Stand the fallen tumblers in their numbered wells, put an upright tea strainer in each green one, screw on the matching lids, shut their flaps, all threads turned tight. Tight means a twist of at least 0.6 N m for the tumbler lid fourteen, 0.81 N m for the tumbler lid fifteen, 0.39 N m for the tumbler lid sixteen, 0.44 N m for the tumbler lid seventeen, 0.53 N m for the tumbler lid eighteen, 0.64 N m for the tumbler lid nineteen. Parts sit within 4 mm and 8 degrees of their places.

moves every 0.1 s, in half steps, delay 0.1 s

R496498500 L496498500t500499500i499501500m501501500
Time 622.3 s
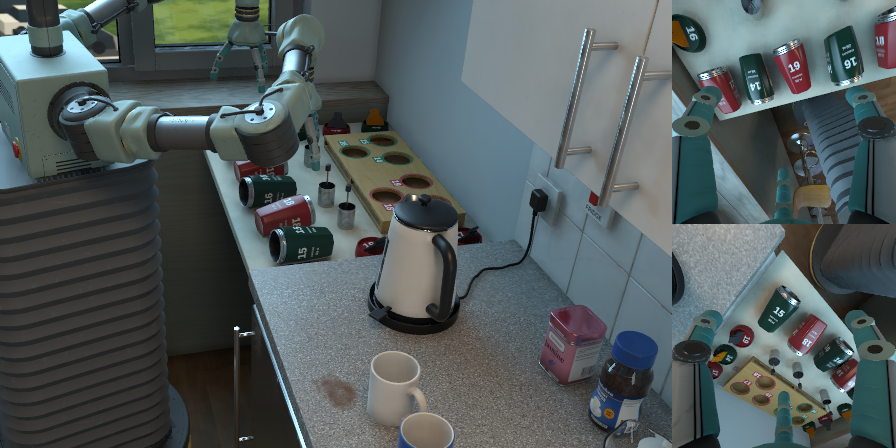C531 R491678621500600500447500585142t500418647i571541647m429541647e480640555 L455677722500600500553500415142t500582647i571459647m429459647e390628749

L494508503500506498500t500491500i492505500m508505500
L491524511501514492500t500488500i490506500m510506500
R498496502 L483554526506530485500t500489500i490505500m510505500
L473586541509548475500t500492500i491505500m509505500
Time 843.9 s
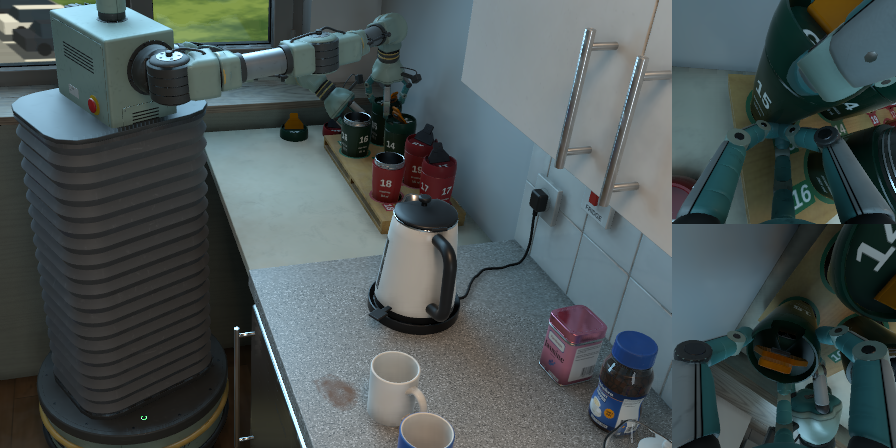C531 R549708768508597521410517459076t500454646i541523646m461523646e500652701 L538728769579556475531428438000t500499642i503491645m494494647e422691779

R498512498500528502500 L518498484
R500512498500536502500i462480486m532478487 L516496482
R500512496500544502500 L514494480t500481487m536524466
R500512496500548500500i459483486m529476488 L513494477
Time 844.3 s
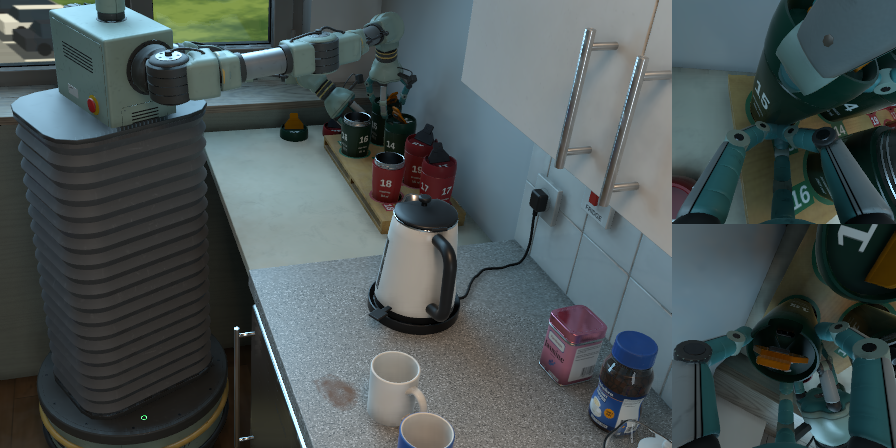C531 R549708769511597520404516476076t500453646i544520646m465524645e501652701 L538728769579557476532429438000t500498642i502489645m494493648e422691778

R498512496500544500500 L513494475
R499512494500534500500
R499512494500524500500i458484486m528475489 L511492473
R499512494500520500500
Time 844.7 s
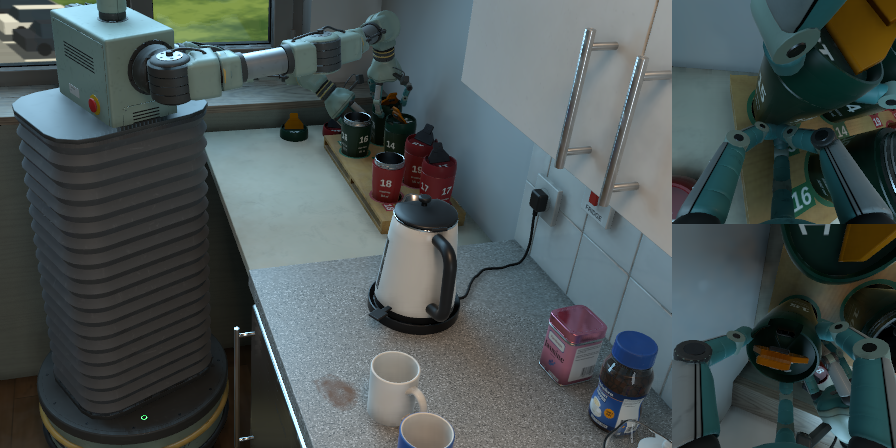C531 R549708769515597517401516496076t500453646i544521646m464524645e501651699 L539728769579557476533429438001t500497642i502488645m494492648e422691779

R498512496500520500500
R498512496500520500500i458485485m527474488
R498512496500520500500 L511492471
R498512496500520502500
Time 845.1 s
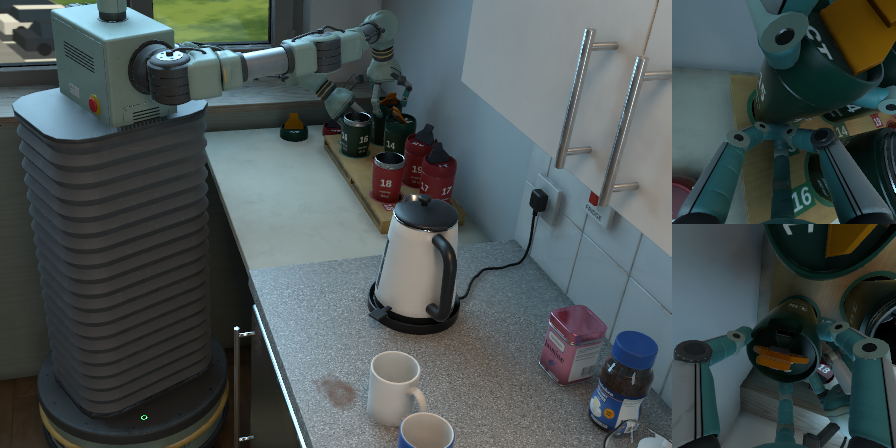C531 R549708769517597516401517504076t500453646i544521646m464524645e501651700 L539728769579557477533429438001t500497642i502488645m494492648e422691779

R498512496500520502500
R498512496500522500500i457485485m527473488
R498512496500520500500 L510492485
R500512496500520500500i460483486m530475488
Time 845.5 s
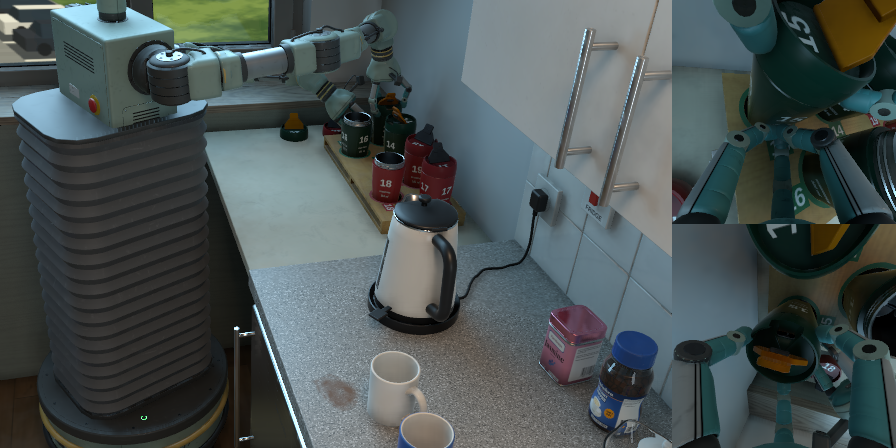C531 R549708769518597514402517514076t500453646i541523646m461522645e501651700 L539728767579557476532429438001t500497642i502488645m493493648e422691778

R500512496500526502500
R498512496500536500500 L508492481
R498512498500544500500
R498512498500548500500
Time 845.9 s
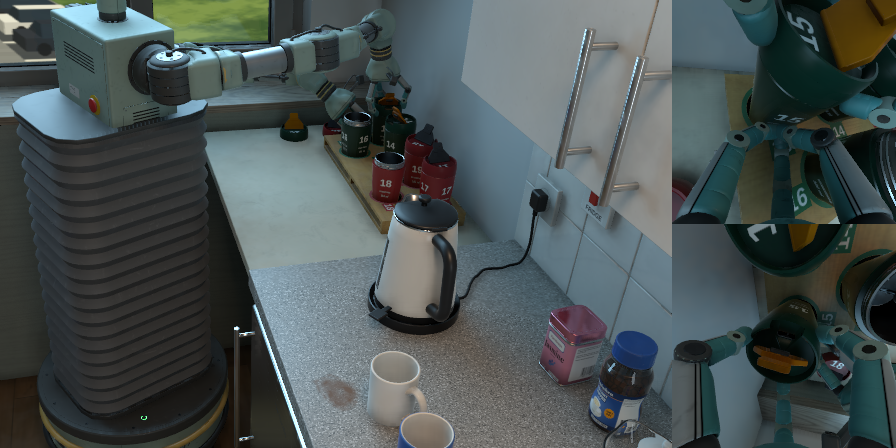C531 R549708769521597511406516530076t500454646i541523646m461521646e500651702 L539728767579557476532429438001t500497642i502488646m493492648e422691778

R498512498500546502500 L508492483
R498512498500542502500
R498512498500532500500
R498512498500520500500
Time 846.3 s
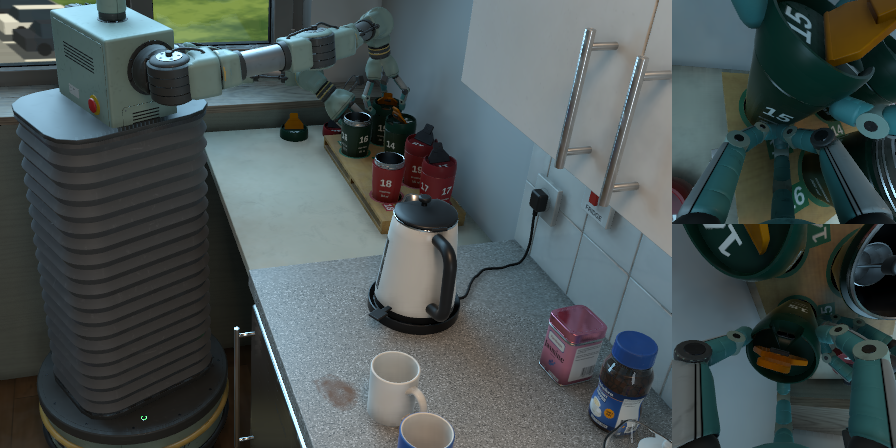C531 R549708769522597506415516551076t500453646i541523646m461522646e497651706 L538728767579557476532429438001t500497642i502488646m493492648e422691778

hold
hold
hold
L514492480
R498514496500506500500 L519492478
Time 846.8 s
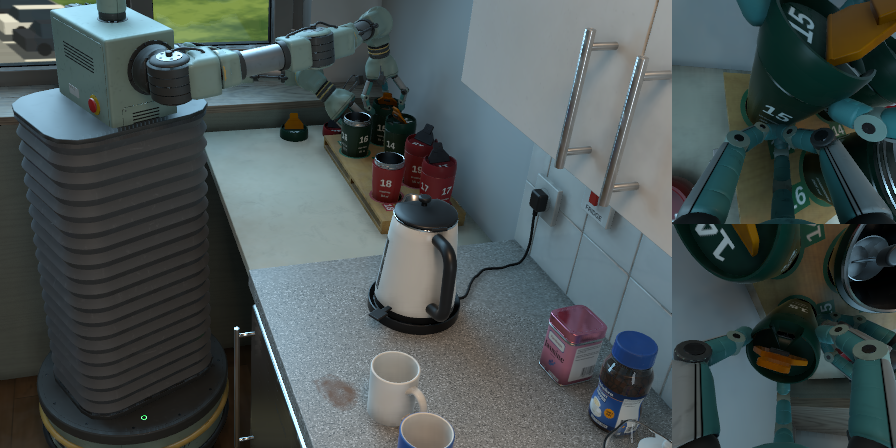C531 R549708769522597505417516553076t500453646i541523646m461521646e497651706 L538728767579557476533429438001t500497642i502488646m493492648e422691778

R498514496500508502500 L523492476m536525465
R500514498500510502500 L525492475
R500514498500516502500 L525492475t500484488i472528471m538526465
R498514498500522502500 L525492475t500488491i476526477m534524471
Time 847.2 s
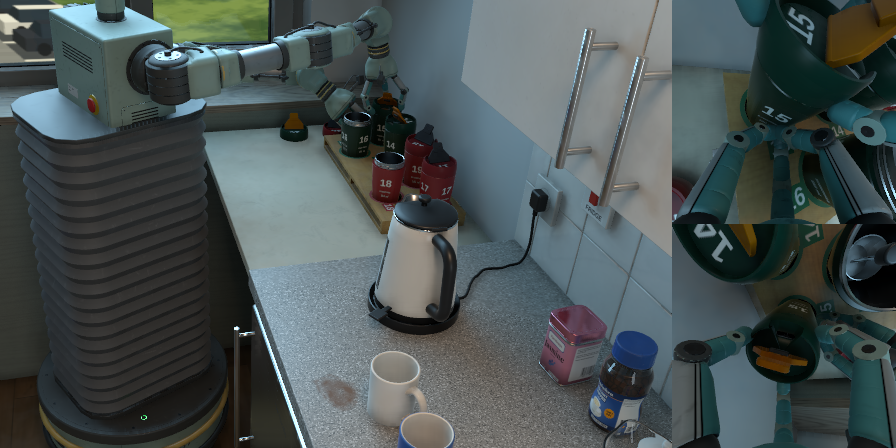C531 R549708769523597505418517555076t500453646i541522646m461521646e496651708 L539728767578557476533429438003t500495641i501487645m493491649e423690777

R498514498500528502500 L525494475t500490493i478525479m531522474
R498514498500530502500 L523494474t500491494i479527479m533523471
R498514496500526500500 Lt500494497i483526483m533519474
R498514496500520500500i462482486m532476487 Lt500500502i489524489m526511483
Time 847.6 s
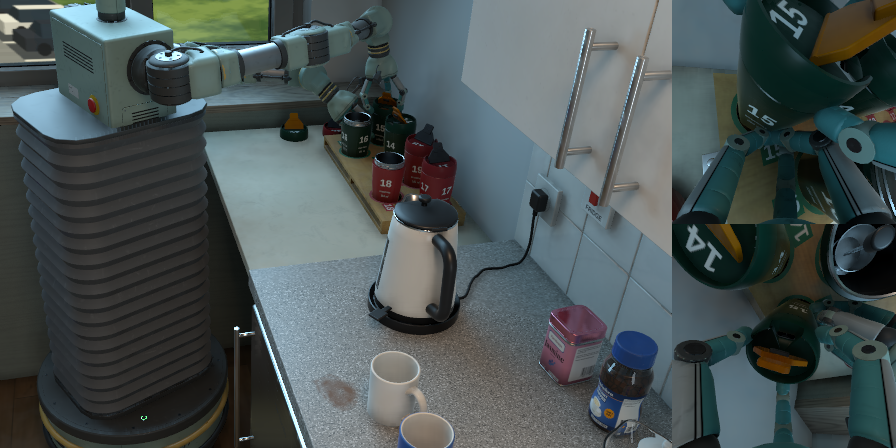C531 R549708769523597502426516566076t500454646i541523646m461522646e494652711 L540729765578558475533429438006t500491637i496483644m494501647e425689775

R499514494500518500500 Lt500504504i494522493m520507488
R501514494500516502500 L517488490t500507506i499519497m514502494
R501514492500516502500 Lt500509507i502518498m512500495
R499514492500516502500 Lt500508506i501519497m513501494
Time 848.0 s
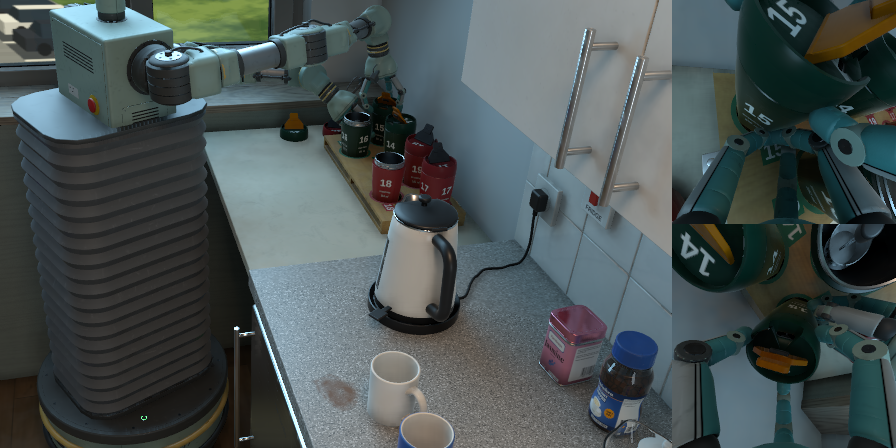C531 R549708769523597501430516570076t500453646i541522646m461522646e492652713 L540729765578557475533429438006t500491637i496483644m494503647e425689775

R499516492500516502500 Lt500507506i499520497m514502493
R499514492500516502500 Lt500505506i497521496m516503492
R499514492500518502500 Lm517503492
R499516492498518502500 Lt500508507i501519498m513501494
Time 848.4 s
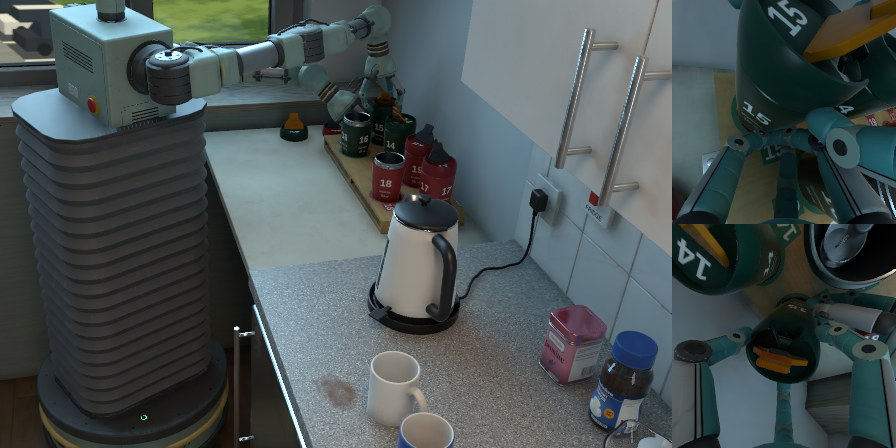C531 R549708769523597500434516573076t500454646i541522646m461522646e491652715 L540729765578557475533429438007t500491637i496482644m495503647e425689774

R499516492498516502500 Lt500508507i501520498
R499516492500516502500e463518538 L517490490t500507507
R499516490500516502500e470518533 Lt500507506i499521497m514502493
Re479514522 Lt500506505i498522496m515503492
